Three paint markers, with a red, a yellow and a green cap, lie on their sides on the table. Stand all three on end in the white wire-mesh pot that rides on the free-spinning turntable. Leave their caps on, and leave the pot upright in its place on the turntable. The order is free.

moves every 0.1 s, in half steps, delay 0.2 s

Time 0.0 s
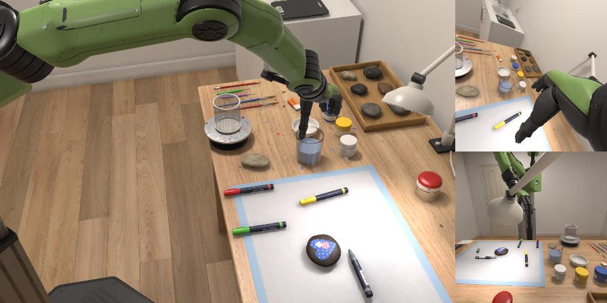C541 R547677470500600500559500581096t515488623i521606624m504606625r487607622e494579417

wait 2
Ri501500500r500489501
Ri502500500m501500500r500458494
Rm502500500r502436467
Rm502500500r503448447
Ri501500500r502477457
Rr501496478
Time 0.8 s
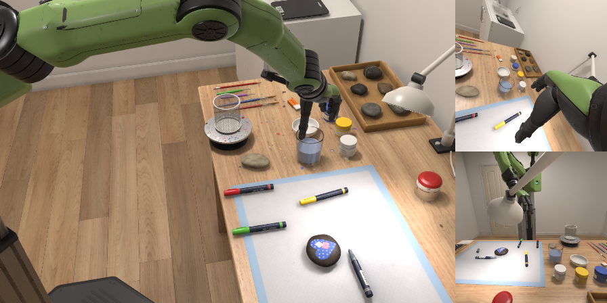C541 R547677470500600500559500581096t515488623i523605624m505606625r488551604e494579417

Rr500499493
Rt500501500i500499500m500499500r500500495
R497504495502504500500t500509501i500488501m500491500r500501496
R492508490506508499500t500511501i500485501m500488500
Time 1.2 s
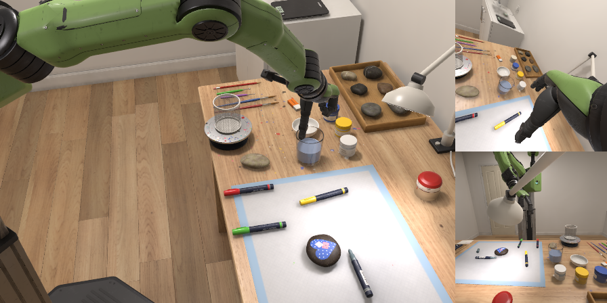C541 R547677470500600500559500581096t515488623i524605624m506606625r490539568e494579417

R482518478513518498500t500515501i500487500m500488500
R472530466519528498500t500512500i500489500m500488500
R464540456525538499500t500513500i500488500m500488500
R458544453527546497500t500513500i500487500m500488500
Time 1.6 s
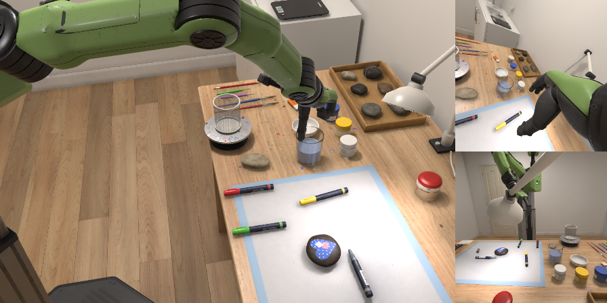C541 R544681467501600507567494574075t515502624i524590625m506594625r490540566e492583406

R454544456525550499500t500513500i500488500m500488500
R453544460522552500500t500510500i500495500m500488500
R452544462520552502500t500502500i500496500m500495500
R454544466518554504500t500502500m500496500
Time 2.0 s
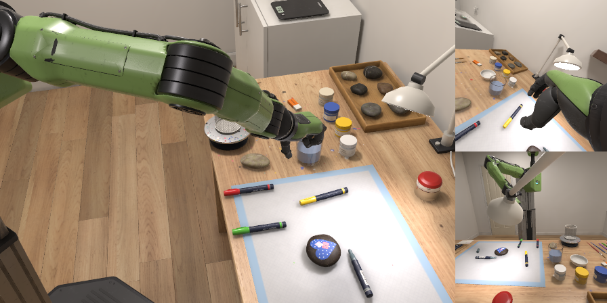C541 R535690458508597524588482544045t515517624i524575625m506578625r490540566e484602384

R453542468515556505500i500498500
R453544470513560509500t501510498i500495499m500494498r500500498
R454546475510562512500t500503500i500498500m500498500r500499500
R453548480507564516500t499500500i500501500m500501500r500500501
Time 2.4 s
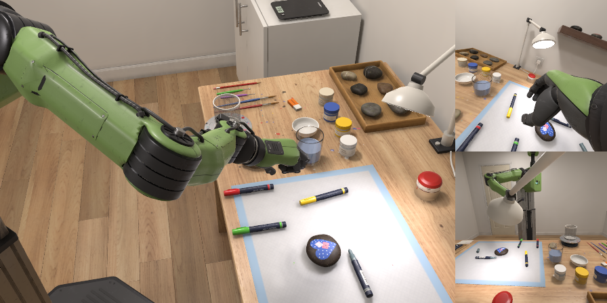C541 R524701450518593531598482495035t515521624i524571625m506572625r490540566e468629373

R452548484504566519500t499497501r500500501
R452550486502566523500
R455550489499566526500t500499500
R456550493497566528500
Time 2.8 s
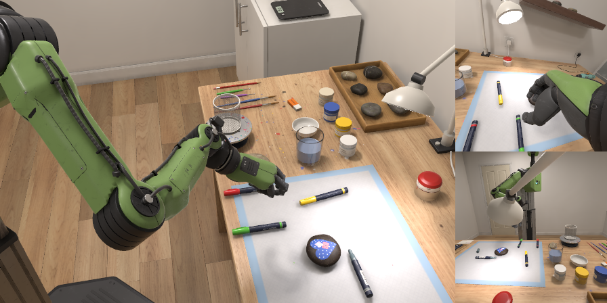C541 R515710447520594527588495453035t515522624i524572625m506572625r490540566e452655380

R460550496493564527500
R465550499491562527500
R471546500489556524500
R479540502488550520500
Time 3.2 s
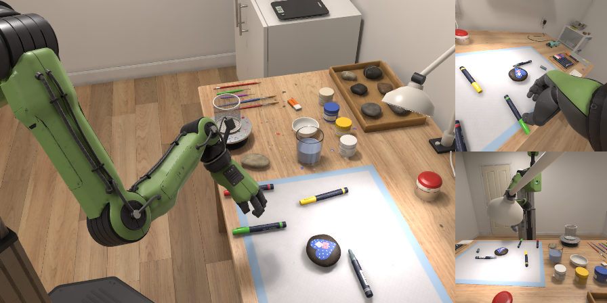C541 R505721445511598517555508417036t515521624i524572625m506573625r490540566e446670398

R487530502489540514500
R496522501492528509500
R498514500495516505500
R500506500497508504500
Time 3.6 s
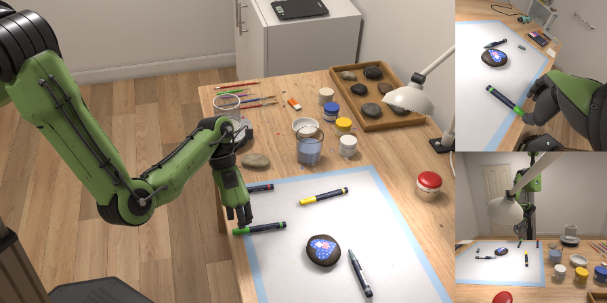C541 R501730446501600506520506402036t515521624i524572625m506573625r490540566e447674412

R500502498
hold
hold
R500500500t500501500
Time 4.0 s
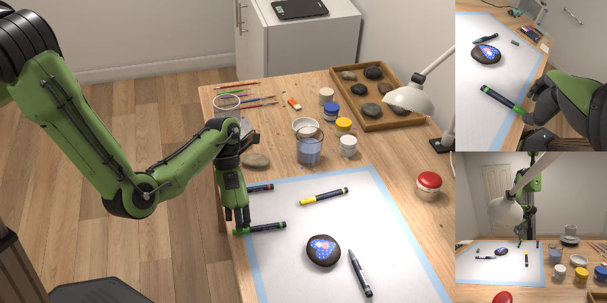C541 R500731446500600505517505402036t515521624i524572625m506573625r490540566e447675414

R500510500500502502500t501503500i500499500m500499500
R500522500499504504500t501508499i500497500m500497500r500500498
R500536502501504504500t500501500i500499500m500499500r501500500
R500546500504502503500t500506499i500497499m500497499r500500499
R500544500t500498500i500499500m500499500r500500501
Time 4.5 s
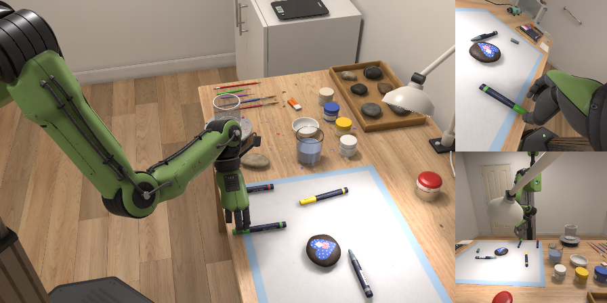C541 R500734446498600505515505401030t515526624i524571625m506571625r490540565e447675416

R500532500504500501500t500503500i500498500m500498500
R500518500t500500501m500498501
R500508500t500500501i500501500m501500500
Rt500507499i500497500m500496499r500500499
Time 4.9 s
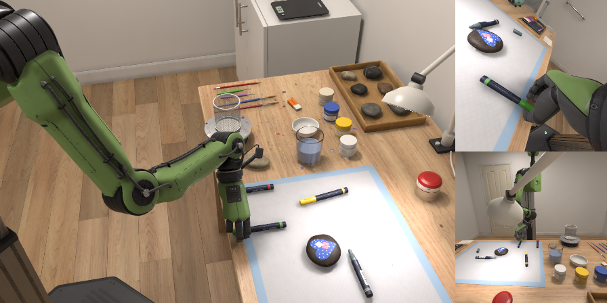C541 R500743446497600507514507401027t515527624i524569625m506569625r490540566e446676418

Rt500501500i500500501m500499500r500500501
R500500500t500506498i500497499m500497499r500500499
Rt500500501i500498500m500498501r500500501
Rt500502501i500495500m500496501
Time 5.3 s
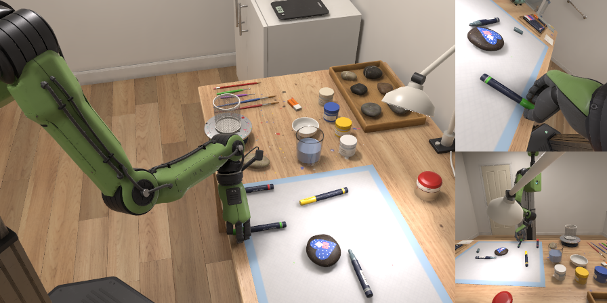C541 R500743446497600507514508401022t515530624i524568626m506567625r490540566e446676418

Ri500497501
Rt500504500i500496500m500495500
Rt500505500i500494500m500494500
Rt500501500i500494500m500497500
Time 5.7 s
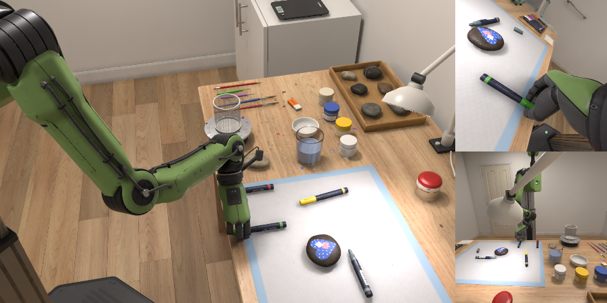C541 R500743446497600507514508401016t515532625i524563626m506563626r490540566e446676418

Rt500504499i500498500m500497499
Rt501513496i499494498m500493497r500500498
Rt501520494i498492497m500490496r500500497
Rt502522493i498490497m499489496
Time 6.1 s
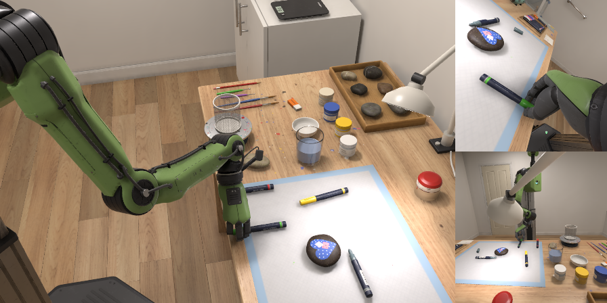C541 R500743446497600507514508401014t515532625i524561626m506561626r490540566e446676418

Rr500500497
Rm499490495r500500497
R498494500i499490496m500489495
R498486500r500500497
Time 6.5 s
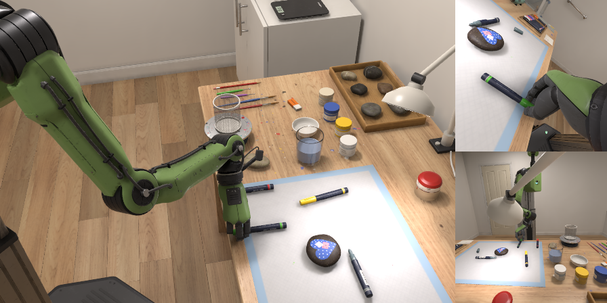C541 R500743446497600507514508401011t515534625i523561626m506560626r490540563e446676418

R500472500498500500500
R500460502496500499500r500501497
R500454502496498497500
R500458500
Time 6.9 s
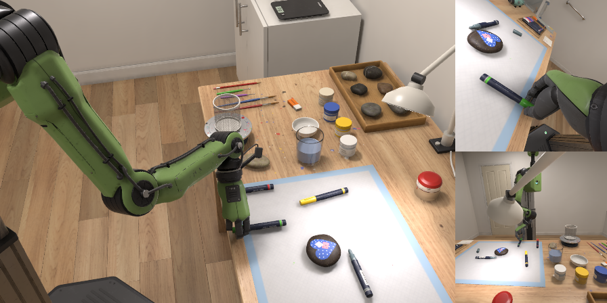C541 R500739446497600506514506401011t515534625i524560625m507560626r490540559e447675416

R498472500498498498500r500501498
R498486500501498496500
R500494500
hold
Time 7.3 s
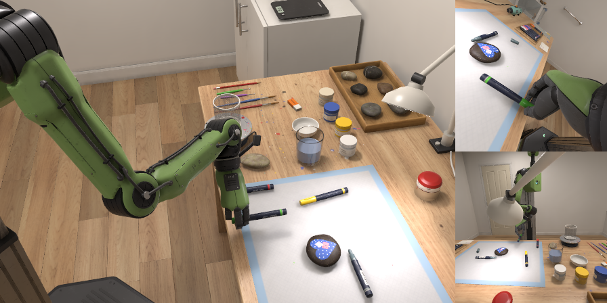C541 R500731446500600505516505401011t515534625i524560625m507560626r490542557e447675414

hold
R500500500r500501499
R500500500500498500500
R503496507502492500500
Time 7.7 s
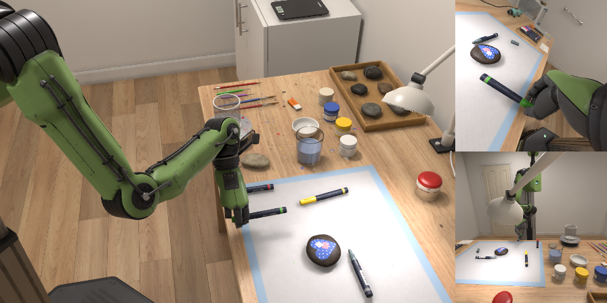C541 R500731446500600505516505401011t515534625i524560625m507560626r490542556e447675414

R506490513504484503500
R511480527507468504500
R518470540509450504500
R520462551509438504500
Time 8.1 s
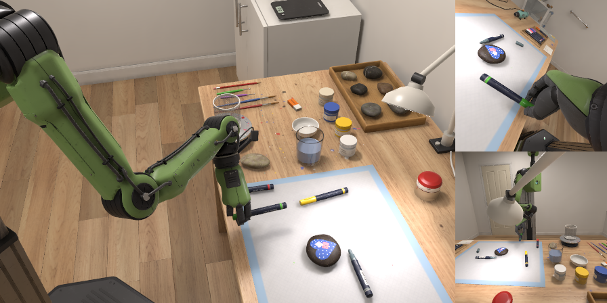C541 R502729449498600508529509405011t515534625i524560625m507560626r490543555e447674413

R519456559510430502500
R516454562508426500500
R514454562505426497500
R514454564504426493500
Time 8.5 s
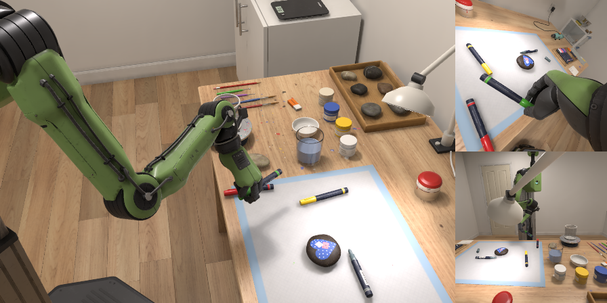C541 R506719461490599511572515432011t515534625i524560625m507560626r490543555e449673412

R511452565500426490500
R507452567498428487500
R503454568497428483500
R500454569496428479500
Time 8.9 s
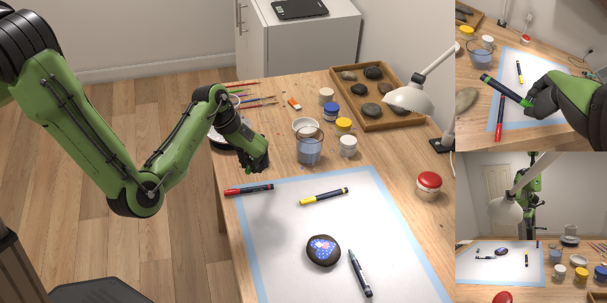C541 R509709475492600506598509481011t515534625i524560625m507560626r490543555e450673414

R499454569494430476500
R496454571493432474500
R492454572492434470500
R490456571491434465500
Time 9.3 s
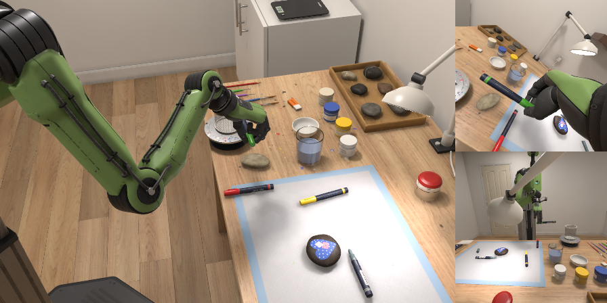C541 R510697492511599501591490540011t515534625i524560625m507560626r490543555e449674418

R488458573489436461500
R485458575490440459500
R483458576489444455500
R481462576487446451500
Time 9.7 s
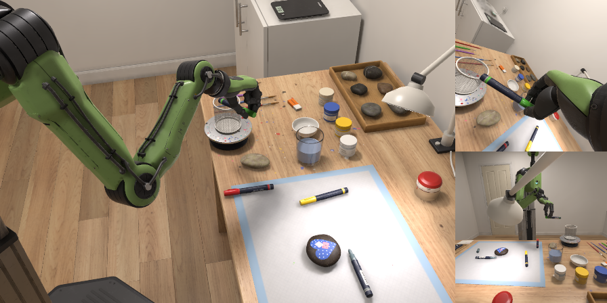C541 R509689506535594503562475574011t515534625i524560625m507560626r490543555e445677426

R479464577486448448500
R476466579487452444500
R474470578485456442500
R472478578483460440500
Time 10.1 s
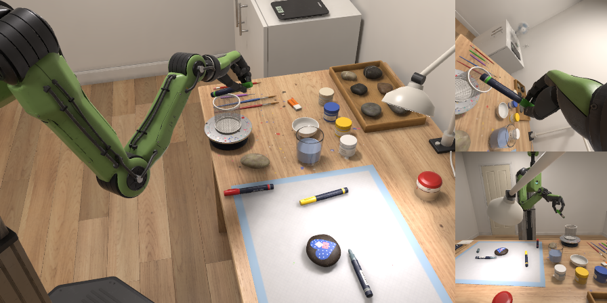C541 R506680523565575513517469593011t515534625i524560625m507560626r490543555e437679437

R470484580482466437500
R469494575482470437500
R466500571479476441500
R468506561480480447500
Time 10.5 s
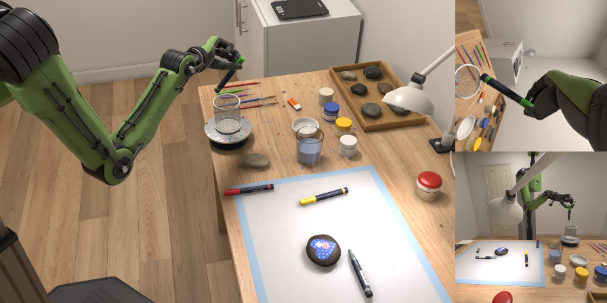C541 R500675542589537527477487596011t515534625i524560625m507560626r490543555e426680449

R471508551481486453500
R478510538485490464500
R484508527491494476500
R491504516494496487500
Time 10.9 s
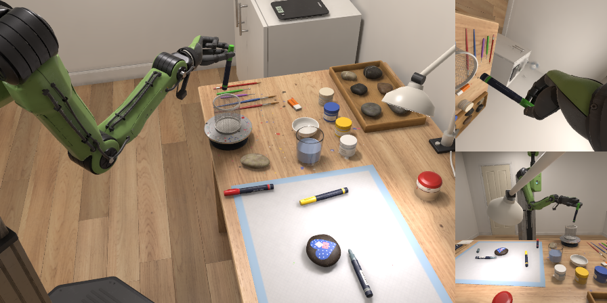C541 R496675552594513532467507594011t515534625i524560625m507560626r490543555e418679456

R495502507497498493500
hold
hold
hold
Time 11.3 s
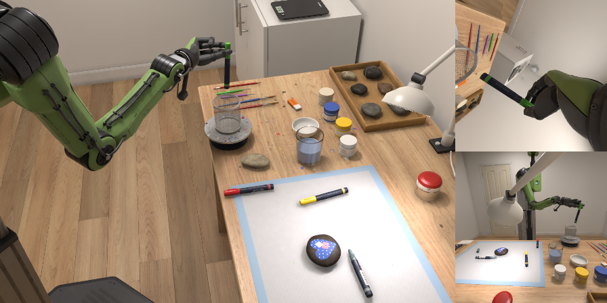C541 R495676554594508534466512593011t515534625i524560625m507560626r490543555e417679457

R498508500498500500500
R498520498498500498500
R497540495499500494500
R495558493499500494500
R496572489501502496500
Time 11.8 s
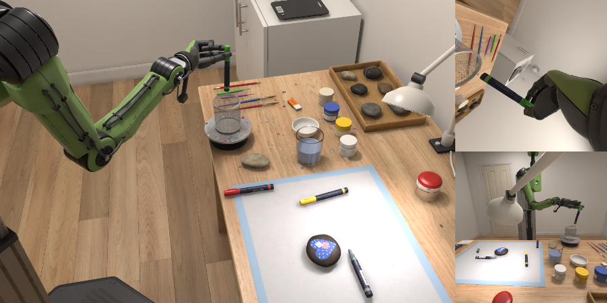C541 R494680554594506533466513593011t515534625i524560625m507560626r490543555e416679456

R496578487500502498500
R496578487
R498568489
R499550494
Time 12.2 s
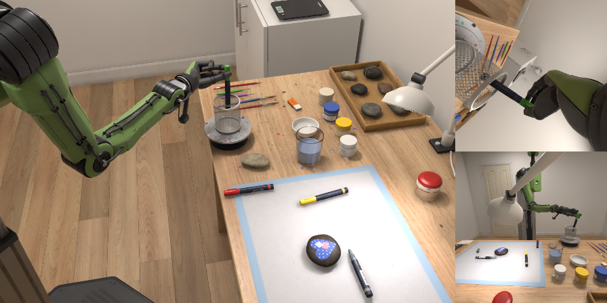C541 R494697551594504532467514593011t515534625i524560625m507560626r490543555e416680453

R499532496
R498518498
R498510498t501516495i499493498m499492497
R500502500500500500500t500505499i500498500m500497499
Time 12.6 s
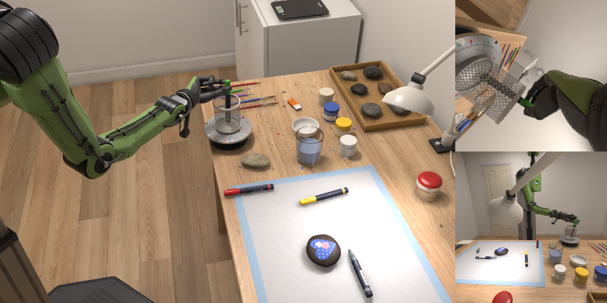C541 R493705550595504532468514594011t515534625i524560625m507560626r490543555e417680452

R500500500t500499500i500501500m500501500
Rt500498500i500502500m500502500
Rt500497499i500503499m500503499
Rt500496500i500504500m500504500
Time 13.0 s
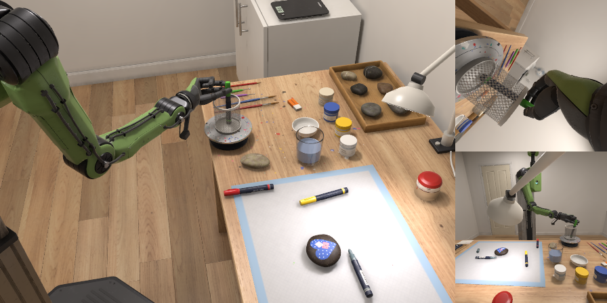C541 R493705550595504532468514594015t515531625i524562626m507562626r490543555e417680452

Rt500492499i500508500m500507499r500498505
Rt500495499i499505500m499505499r500499505
Rr500499505
Rr500499506
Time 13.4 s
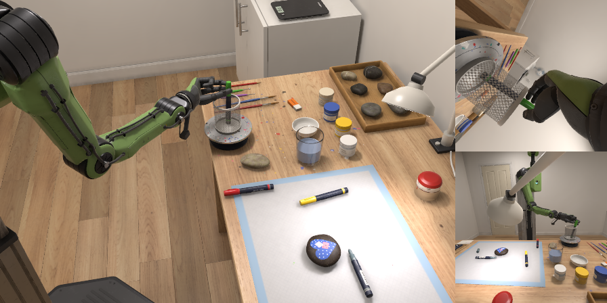C541 R493705550595504532468514594028t515525624i524569625m507568625r490542560e417680452

hold
Rr500499504
hold
Rr500500501
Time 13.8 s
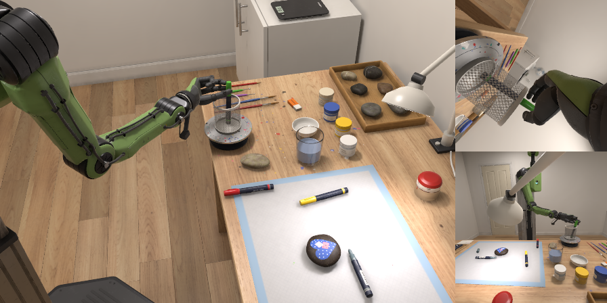C541 R493705550595504532468514594029t515525624i524569625m506569625r490540565e417680452

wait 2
R498496500
R495492497
R489482496
R483472495502500502500
R481464492509502518500
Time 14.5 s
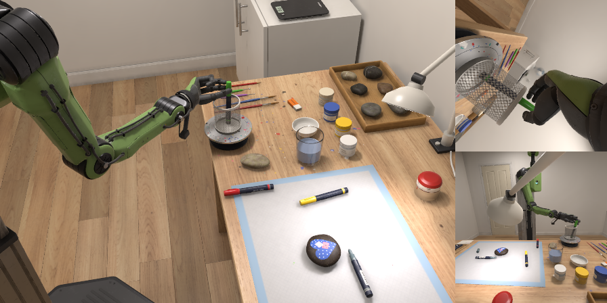C541 R492704549595504532468514594029t515525624i524569625m506569625r490540566e415681452

R482460490513504535500
R492460490518506554500
R502464490520510565500t500495500i500505500m500505500
R509464487519514569500t500493500i500507500m500507500
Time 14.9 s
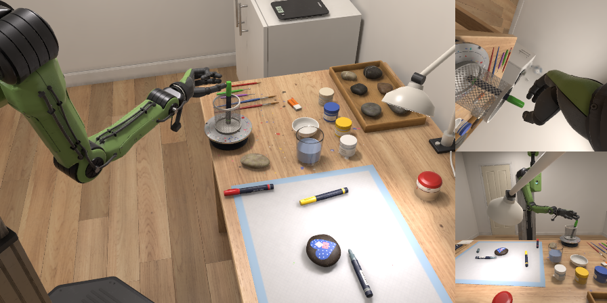C541 R488696547592525531469497595029t515525624i524569625m506569625r490540566e412681450

R513466484517520571500
R518474479515524570500
R522482474511530569500
R527494469505534566500
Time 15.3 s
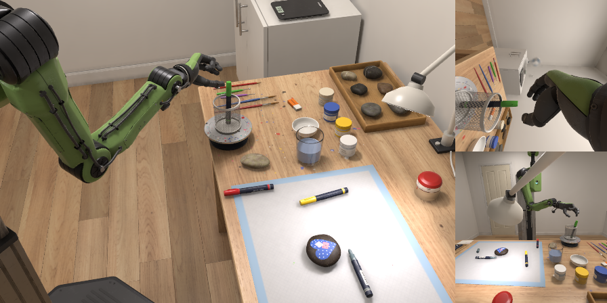C541 R490690544572565525491473596042t515519624i524575625m506575625r490540566e419681450

R531502467502540564500
R534512464500544561500
R534518462497548556500
R536522460494552552500
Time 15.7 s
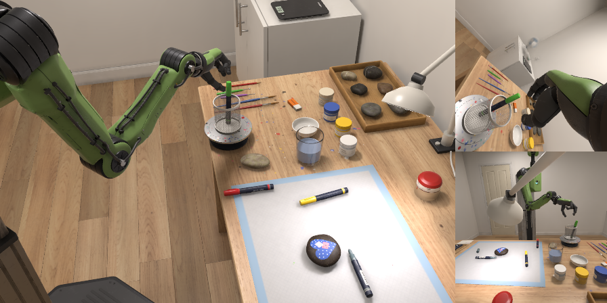C541 R494691537543590513527473592042t515518624i524575625m506576625r490540566e432678451

R537526458492556549500
R535528458493560546500
R532528460491562543500
R531528459488562538500
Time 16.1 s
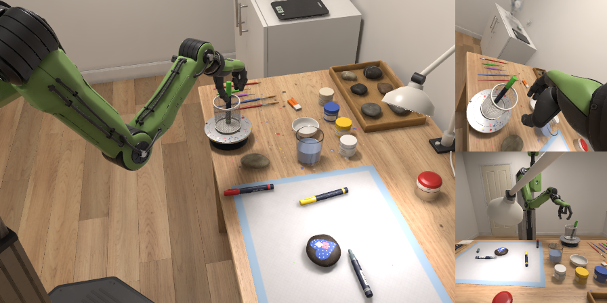C541 R500697528507600499568496573042t515518624i524576625m506576625r490540566e443674453

R529528459487564536500
R525530458485566534500
R522530460484566529500
R519530457483566525500
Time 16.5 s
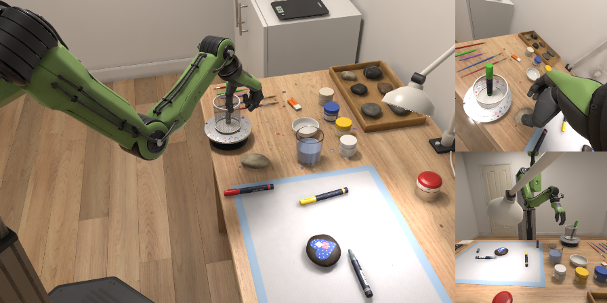C541 R505704518472596496592528526042t515518624i524576625m506576625r490540566e452668456

R515528456481568523500
R513528456480568520500
R511528455478568518500
R505528452475568515500
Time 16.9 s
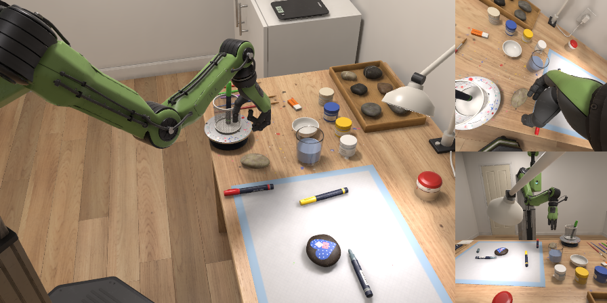C541 R508711509454589503585545474042t515518624i524576625m506576625r490540566e459663459

R500528451473568513500
R493528452472568509500
R487528451469566504500
R483528450467566502500
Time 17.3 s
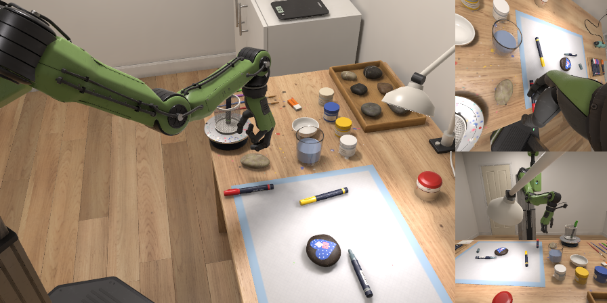C541 R508717499449585511554542427042t515518624i524576625m506576625r490540566e464657462

R478528449464564499500
R473528452463562493500
R470530455464558489500
R469528461466550487500
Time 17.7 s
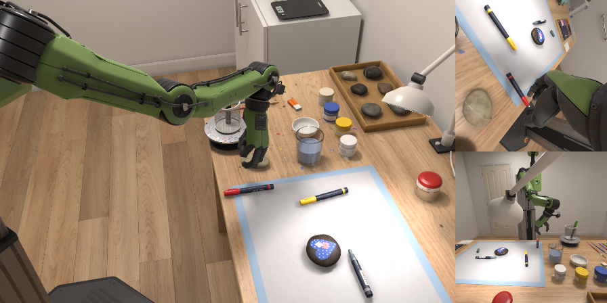C541 R503724489456589512511518402042t515518624i524576625m506576625r490540566e466654464

R471526470470542486500
R476522477478530487500
R482514486484520491500
R489508492491512494500
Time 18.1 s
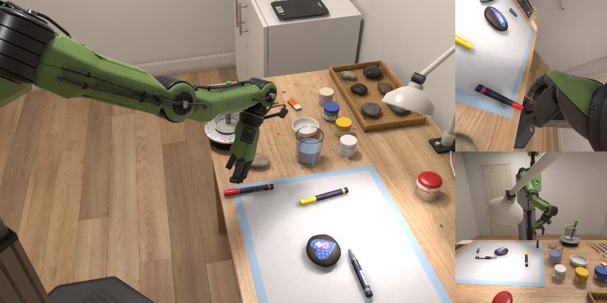C541 R498729482466594505482498402042t515518624i524576625m506576625r490540566e465654465

R496504497496506497500
R498502500
hold
hold
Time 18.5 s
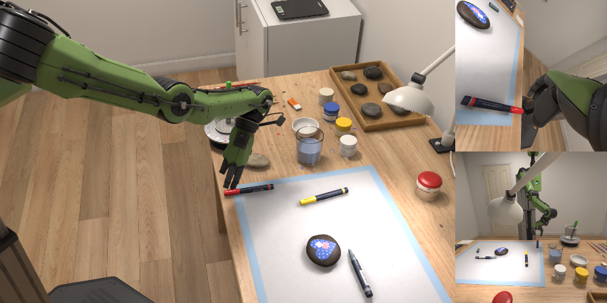C541 R497731481470595501474493404042t515518624i524576625m506576625r490540566e465654466

hold
R498506500501498496500
R498512500504498493500
R496520499507496487500t500504500i500498500m500498500
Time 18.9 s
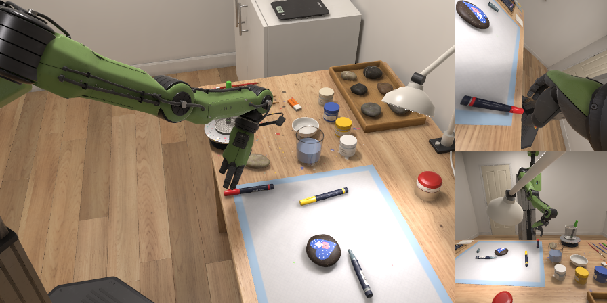C541 R496732481472596502474494403042t515518624i524576625m506576625r490540566e464655465

R496526499511494484500t500503500i500497500m500497500
R495532497511494484500t500504500i500498500m500498500
R496536497511496486500t500500501i500499500
R498534500508498491500t500505500i500498500m500498500
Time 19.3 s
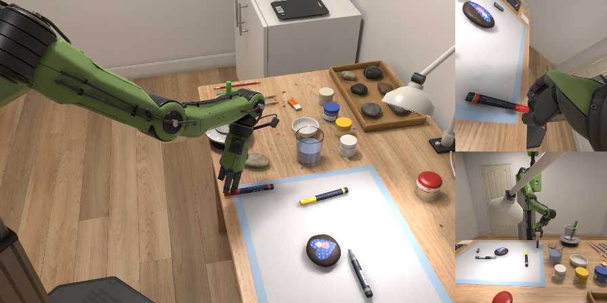C541 R496737480481598507478503403037t515521624i524573625m506573625r490540566e458664458

R500526502t500501500i500497500m500497500
R500516502502500498500t500503500i500498500m500499500
R500508500t500508498i500496499m500496499r500500498
Rt500501500i500499500m500499500r500500501
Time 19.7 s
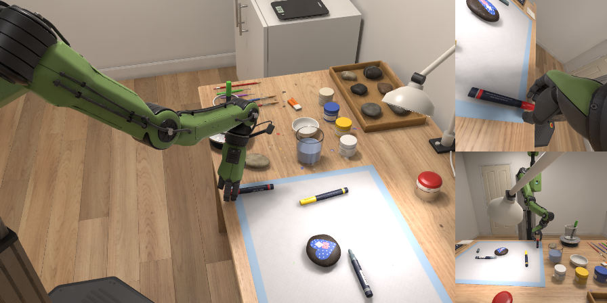C541 R496743481485598511479508403032t516524624i523571625m506571625r490540566e456666457

Rt500506499i500496500m500496500r500500499
Rt500498501i500501501m500501501r500500501
Rt500505499i500498499m500498499r500500499
Rt499501501i500495500m500496500r500500501
Ri500496500
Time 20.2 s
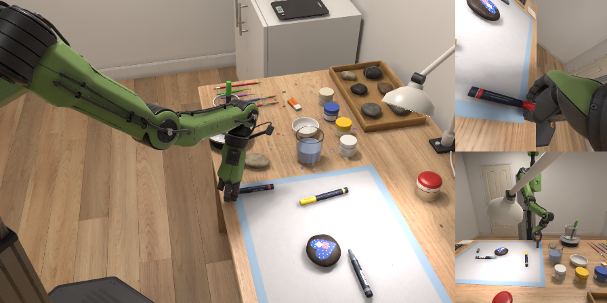C541 R496743480486598511479508403025t516528624i523568625m506569625r490540565e456666457

Rt500501501
Rt500504500i500496500m500496500
Ri500495500m500496500
Rt500499500m500500501
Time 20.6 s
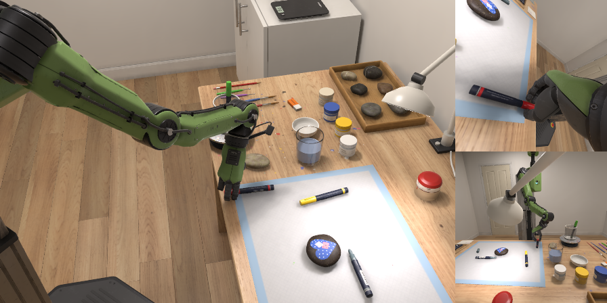C541 R496743480486598511479508403020t515530624i524565625m506565625r490540566e456666457

Rt500498500i500495500m500502500
Rt500505499i500498499m500497499
Rt501513496i499496498m500493497r500500497
Rt502519494i499493497m499491497
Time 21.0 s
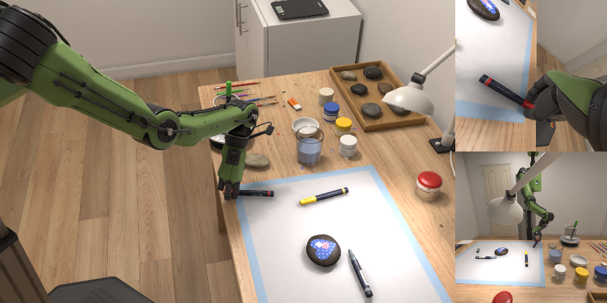C541 R496743480486598511479508403017t515530625i524560626m506564625r490540566e456666457

Rr500500497
Rr500500497
Rr500500497
R500496500r500500497
